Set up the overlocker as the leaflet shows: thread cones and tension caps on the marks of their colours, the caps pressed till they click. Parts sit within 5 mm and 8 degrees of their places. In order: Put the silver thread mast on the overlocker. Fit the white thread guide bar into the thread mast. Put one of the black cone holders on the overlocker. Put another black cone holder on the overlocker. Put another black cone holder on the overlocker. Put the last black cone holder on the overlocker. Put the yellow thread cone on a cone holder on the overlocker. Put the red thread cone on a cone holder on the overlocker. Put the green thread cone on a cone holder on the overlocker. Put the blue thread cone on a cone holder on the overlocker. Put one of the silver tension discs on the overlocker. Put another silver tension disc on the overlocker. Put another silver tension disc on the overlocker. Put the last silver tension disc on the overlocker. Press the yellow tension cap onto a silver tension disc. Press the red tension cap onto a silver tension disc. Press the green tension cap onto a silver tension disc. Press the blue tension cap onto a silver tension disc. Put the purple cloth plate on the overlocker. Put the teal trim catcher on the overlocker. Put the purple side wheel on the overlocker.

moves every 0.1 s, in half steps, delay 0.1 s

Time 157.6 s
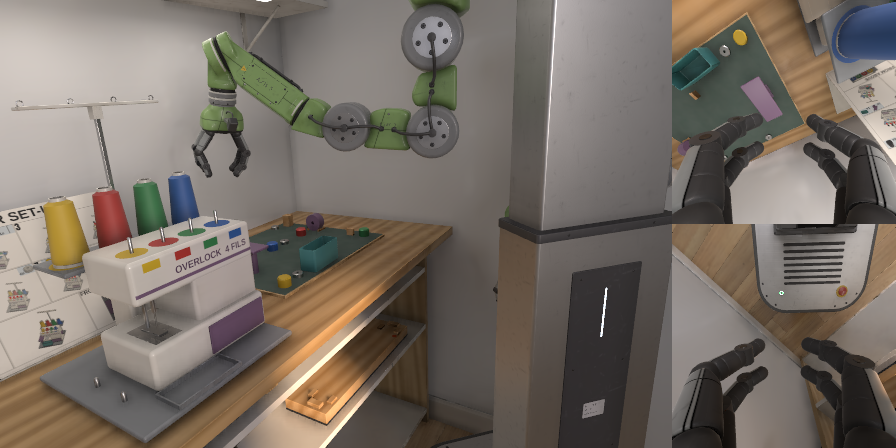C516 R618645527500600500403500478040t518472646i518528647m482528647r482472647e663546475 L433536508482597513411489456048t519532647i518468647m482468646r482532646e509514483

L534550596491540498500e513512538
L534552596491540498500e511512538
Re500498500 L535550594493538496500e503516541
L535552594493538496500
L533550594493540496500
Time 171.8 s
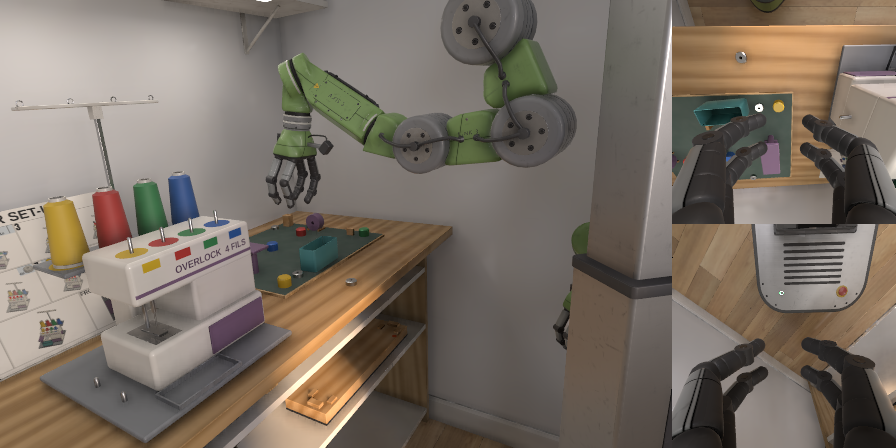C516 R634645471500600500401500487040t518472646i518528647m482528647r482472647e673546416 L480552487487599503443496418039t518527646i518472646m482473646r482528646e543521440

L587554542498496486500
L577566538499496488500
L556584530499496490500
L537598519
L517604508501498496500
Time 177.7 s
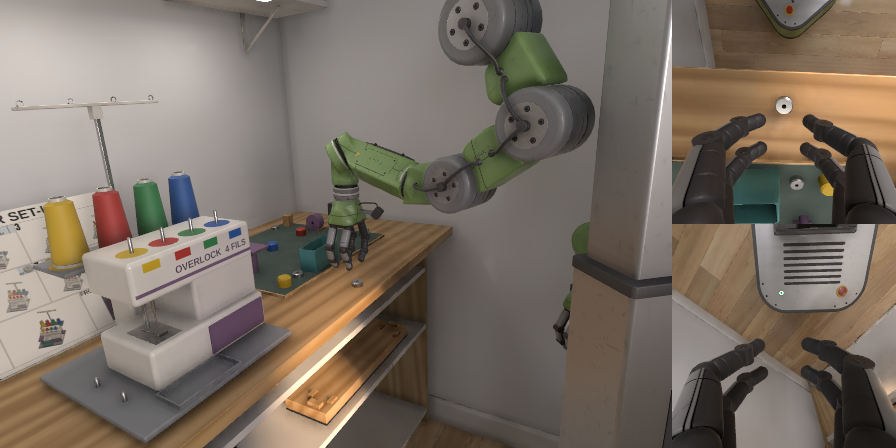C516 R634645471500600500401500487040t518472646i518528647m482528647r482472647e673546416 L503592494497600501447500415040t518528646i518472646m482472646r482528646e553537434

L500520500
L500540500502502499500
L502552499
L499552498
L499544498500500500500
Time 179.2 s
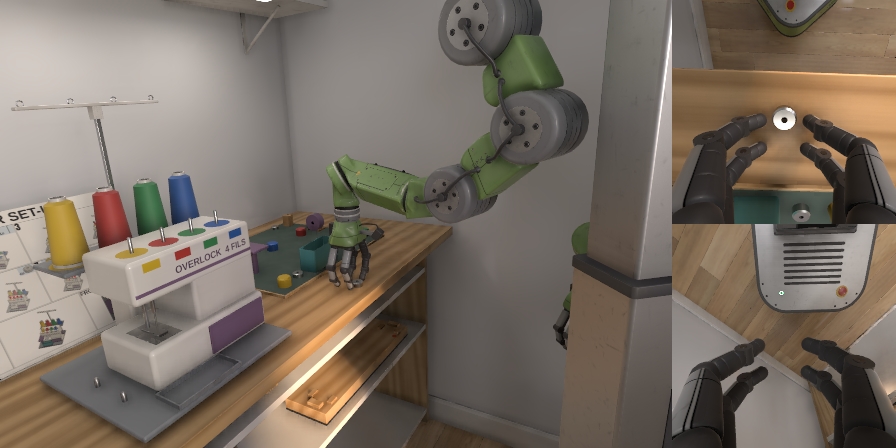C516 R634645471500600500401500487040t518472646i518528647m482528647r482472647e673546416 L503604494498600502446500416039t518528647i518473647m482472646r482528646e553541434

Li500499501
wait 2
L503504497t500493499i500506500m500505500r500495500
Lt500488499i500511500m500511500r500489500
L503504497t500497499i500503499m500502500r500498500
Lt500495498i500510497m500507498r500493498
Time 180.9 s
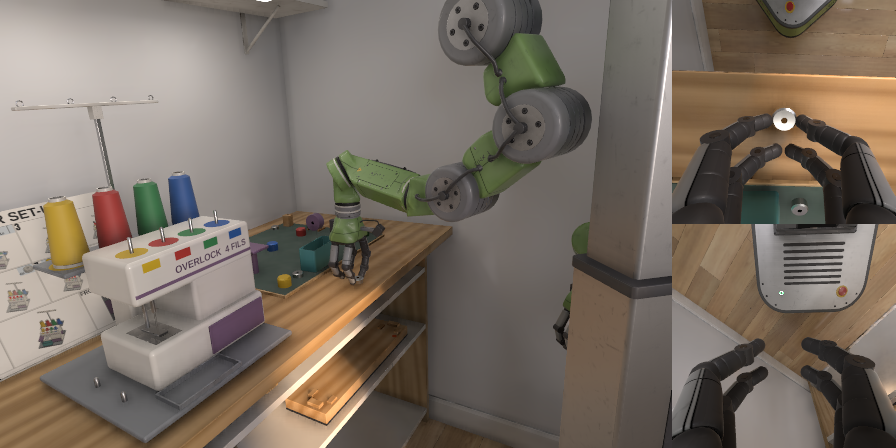C516 R634645471500600500401500487040t518472646i518528647m482528647r482472647e673546416 L504599494498600502446500416024t518520646i518480646m482491643r482509643e553539433

hold
L500498500
hold
hold
hold
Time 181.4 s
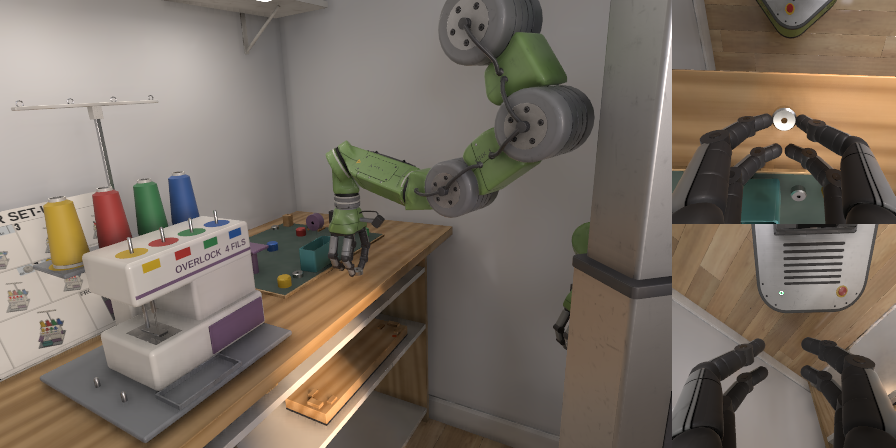C516 R634645471500600500401500487040t518472646i518528647m482528647r482472647e673546416 L504597494498600502446500416024t518520646i518480646m482491643r482509643e553539433

L484480488
L465458479501500504500
L446436470502500506500
L436426464502500506500
L430420460502500506500
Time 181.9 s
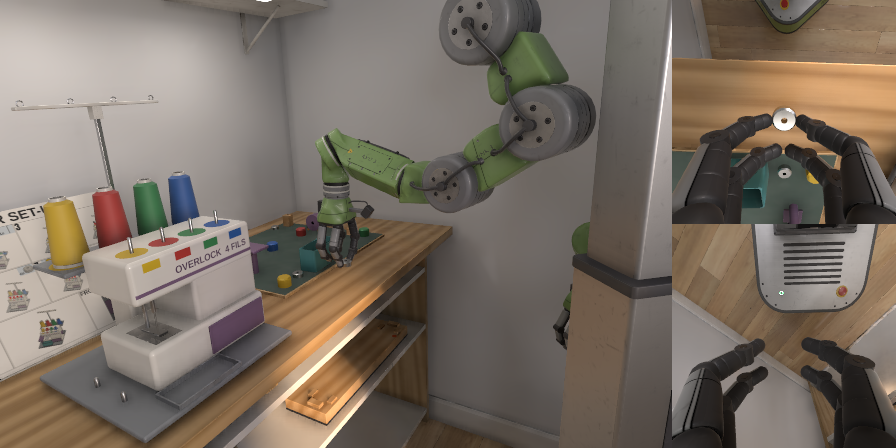C516 R634645471500600500401500487040t518472646i518528647m482528647r482472647e673546416 L493585489495600503446500416024t518520646i518480646m482491643r482509643e551535434

L430420460500500506500
L431420462500500506500
L429418462500500508500
L429418462502500508500
L430418460502500506500e455472511
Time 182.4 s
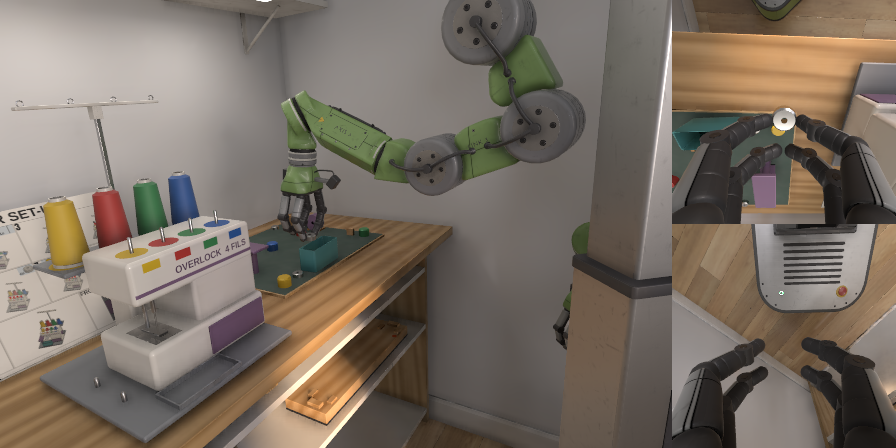C516 R634645471500600500401500487040t518472646i518528647m482528647r482472647e673546416 L477566480490599504446498416024t518520646i518480646m482491643r482509643e544529436

L430420460500500506500e449474510
L428418460500500508500e446470509
L429418462500498508500
L431420462502498506500
L431420455502500506500
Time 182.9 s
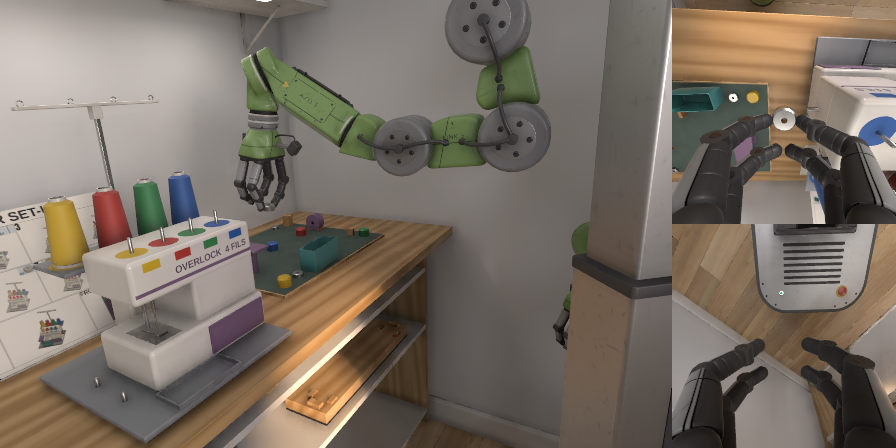C516 R634645471500600500401500487040t518472646i518528647m482528647r482472647e673546416 L456544469484599506447497416024t518520646i518480646m482491643r482509643e528517438

L430422451502500506500
L432430443
L431438434
L434450423498500501500
L437460416498500499500
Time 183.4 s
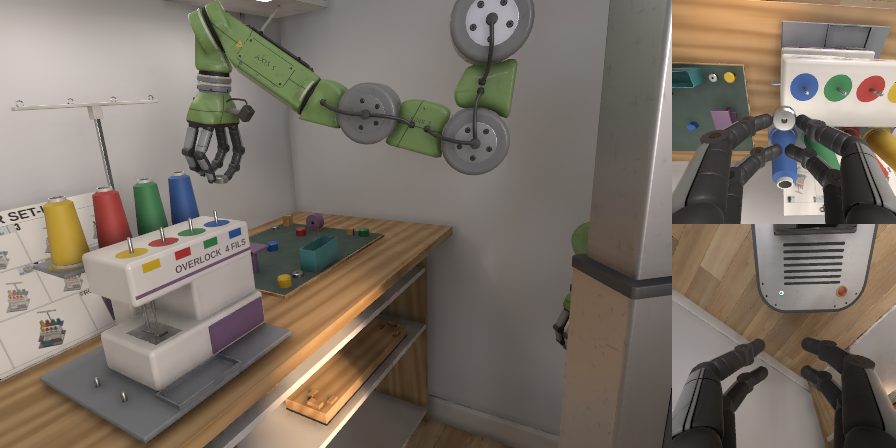C516 R634645471500600500401500487040t518472646i518528647m482528647r482472647e673546416 L437527453483598506446496416024t518520646i518480646m482491643r482509643e513503435

Re500502500 L440472407496500495500e447448467
L445482401498500492500
L448490398497500490500
L449498396495500491500
L452500397495500489500
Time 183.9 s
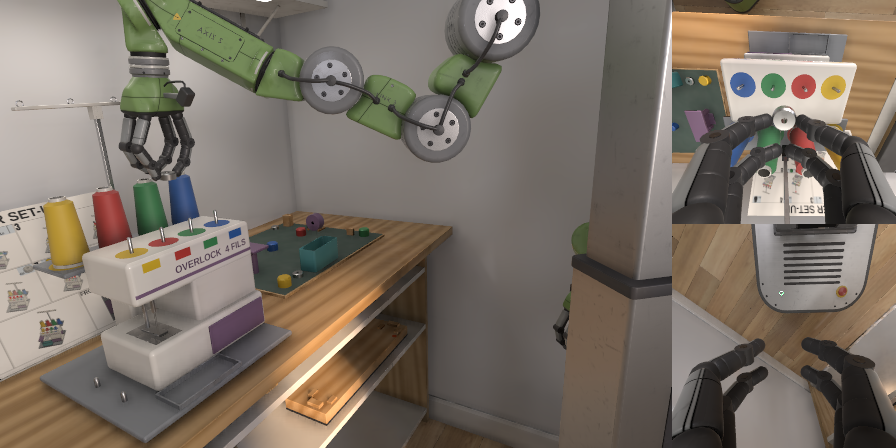C516 R634645471500600500401500487040t518472646i518528647m482528647r482472647e673546416 L422523428492600504446499416024t518520646i518480646m482491643r482509643e498491425

L455508401495500491500
L466536426496500495500
L480564454497500497500
L493566481
L499548496
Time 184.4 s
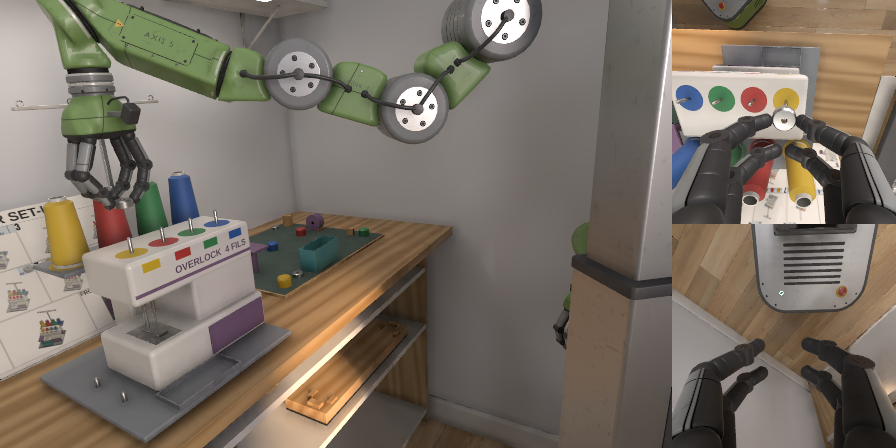C516 R634645471500600500401500487040t518472646i518528647m482528647r482472647e673546416 L415531412499600502446501416024t518520646i518480646m482491643r482509643e489490418

L503528503
L503514503
L502504501
hold
hold
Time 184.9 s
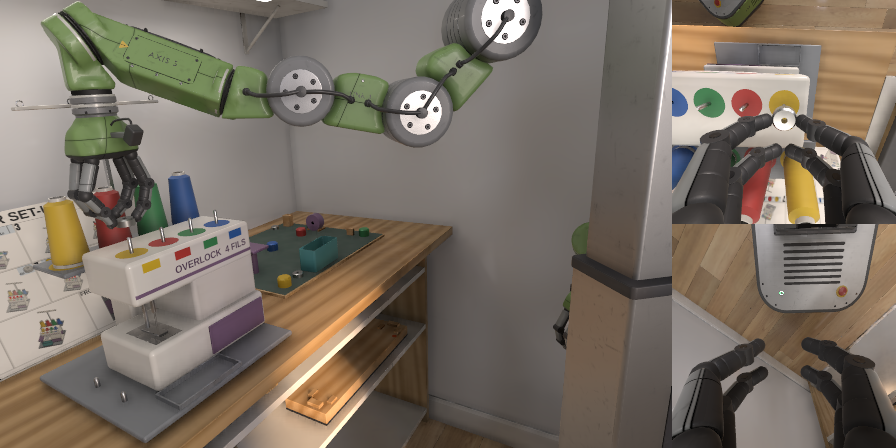C516 R634645471500600500401500487040t518472646i518528647m482528647r482472647e673546416 L415537412498600501446500416024t518520646i518480646m482491643r482509643e489496418

hold
hold
L504498501
L505498503
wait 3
L504510499
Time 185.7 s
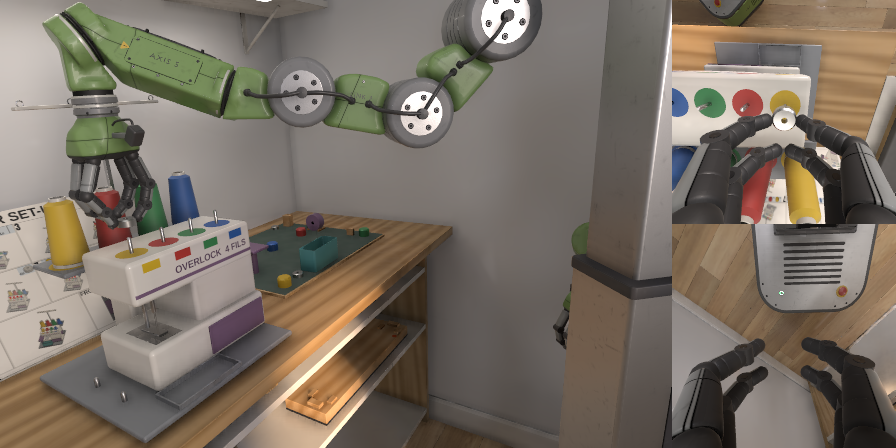C516 R634645471500600500401500487040t518472646i518528647m482528647r482472647e673546416 L415537412498600501446500416024t518520646i518480646m482491643r482509643e490496418

L504520499
L504524501
L502522501
L502522499
L502524499
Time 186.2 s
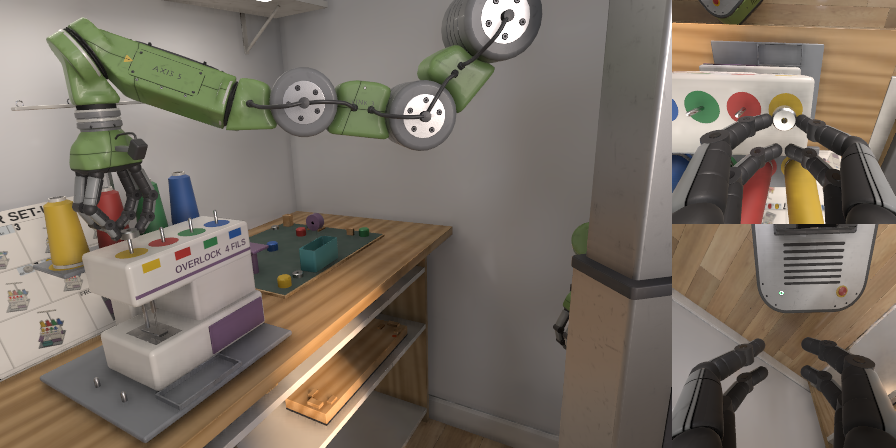C516 R634645471500600500401500487040t518472646i518528647m482528647r482472647e673546416 L415542412498600501446500416024t518520646i518480646m482491643r482509643e490500418

L504530501
L502528501
L502518501
hold
hold
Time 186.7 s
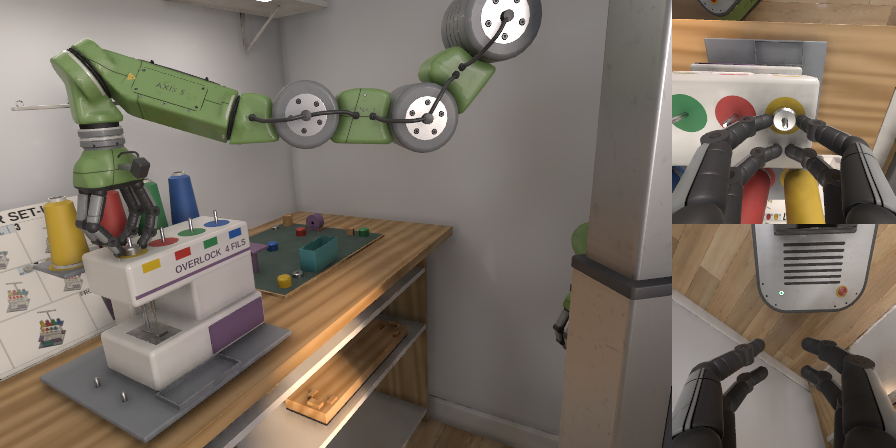C516 R634645471500600500401500487040t518472646i518528647m482528647r482472647e673546416 L415548412498600501446500416024t518520646i518480646m482491643r482509643e491504418

Lt500495499i500506499
Lt500499500i500500501
Lt500501500i500499500m500499500r500501500
Lt500501499i500498499m500498500r500502500
Lt500502499i500497499m500497500r500503500
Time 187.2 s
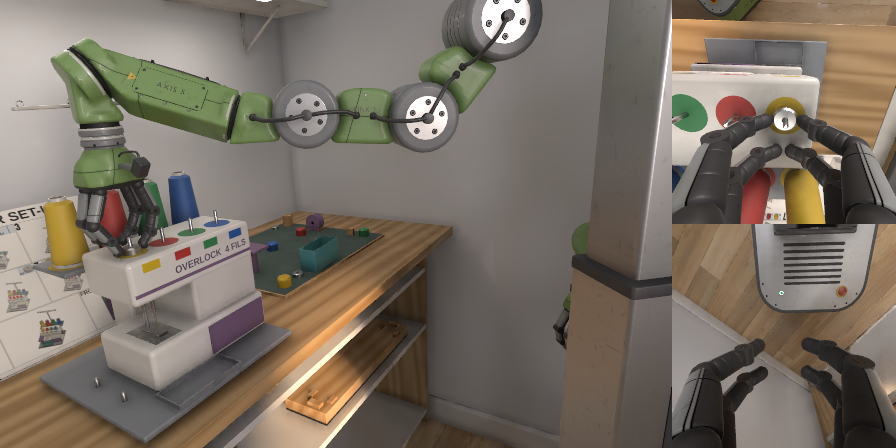C516 R634645471500600500401500487040t518472646i518528647m482528647r482472647e673546416 L415548412498600501446500416027t518522646i518479646m482490643r482510643e491504418

Lt500503500i500497500m500496500r500504500
Lt500507501i500492501m500488502r500512502
Lt500508501i500491501m500487503r500514503
Lt500508501i500491501m500488503r500512503
Lt500506501i500493501m500493502r500507502
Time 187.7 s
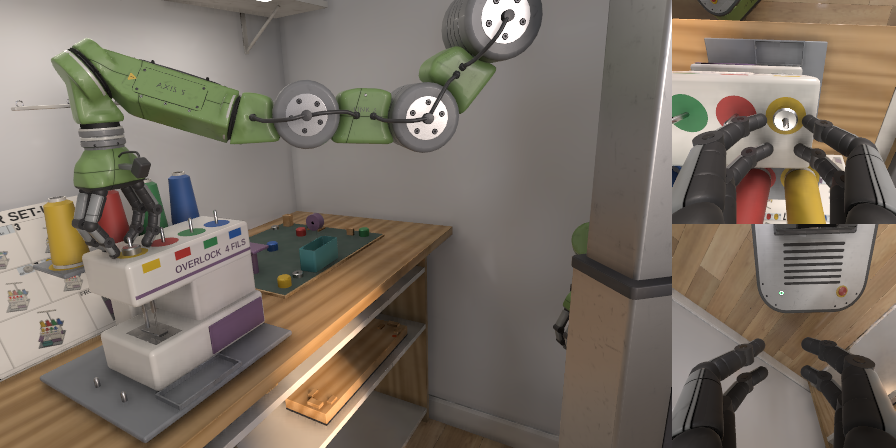C516 R634645471500600500401500487040t518472646i518528647m482528647r482472647e673546416 L415548412498600501446500416043t518530646i518471646m482477645r482524645e491504418

Lm500496501r500504501
Lt500499500i500500501m500499500r500501500
L504484501t500494499i500507499m500506499r500494499
L504458501t500490497i500513497m500511497r500489497
L510432514500494500500t500490498i500514497m500512497r500488497
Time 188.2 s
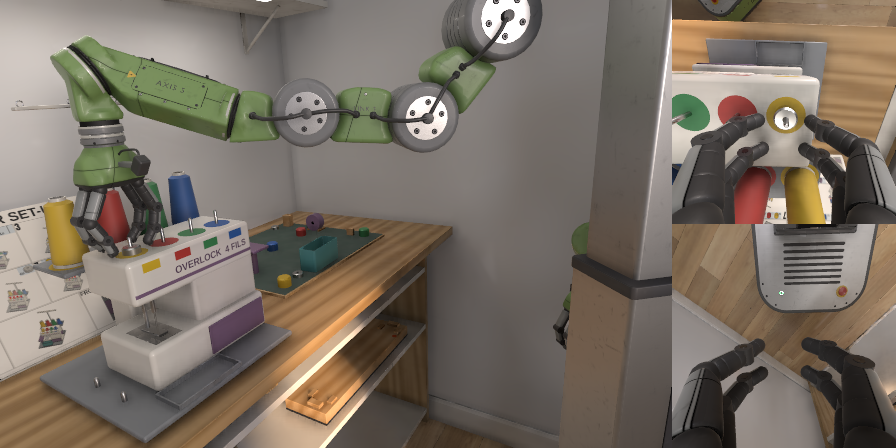C516 R634645471500600500401500487040t518472646i518528647m482528647r482472647e673546416 L415545412498600501446500416035t518526646i518475645m482479645r482522645e491502418

L522416533500482500500t500502501i500497501m500493502r500506502
L537428556500472500500
L546456572500466500500r500510502
L550484579501462498500
L551496583501460498500m500499500r500502500e538502537
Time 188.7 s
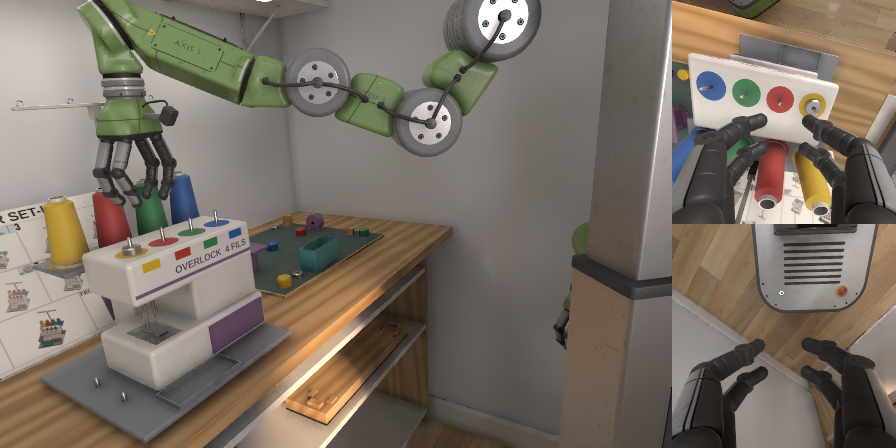C516 R634645471500600500401500487040t518472646i518528647m482528647r482472647e673546416 L424531426497600501468500405039t518528647i518473646m482472647r482527646e498493425

L550502581501460498500
L550504581499460498500e539508535
L552506581501460498500e538508533
L552512581501460498500e536514531
Re500500500 L552520581501458498500e532522532
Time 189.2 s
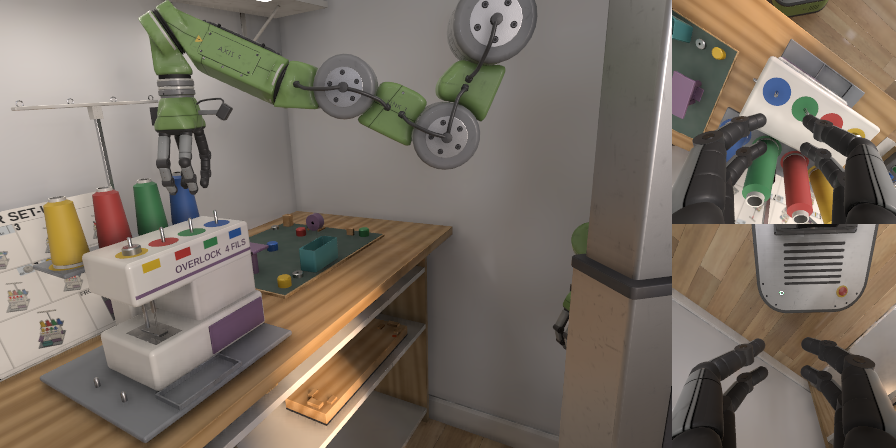C516 R634645471500600500401500487040t518472646i518528647m482528647r482472647e673547416 L435532445497600500499500400040t518528647i518472646m482472647r482528647e507495432

L550528581499458498500e534524530
Re500498500 L550536581499460498500e532530530
L550542581501460498500
L550550579502460499500
L549558577502462499500
